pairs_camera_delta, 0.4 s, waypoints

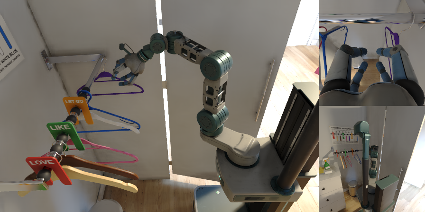R -198 -138 1031, -73 52 45, 50 -4 87, 43, tips 0 -31 157, 30 0 157, 0 31 158, -31 0 158. Base. Camera 1767, -8 -77 -64

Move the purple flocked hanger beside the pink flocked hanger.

position x=+4 y=-48 z=+93 rotation rx=+0.1 ry=+5.4 rz=-6.7 thumb thumb_x=+0 thumb_y=+0 thumb_z=+0 index index_x=+0 index_y=+0 index_z=+0 middle middle_x=+0 middle_y=+1 middle_z=+0 ring ring_x=-1 ring_y=+0 ring_z=+0 | base forward=+0 left=+0 turn_left=+0.0
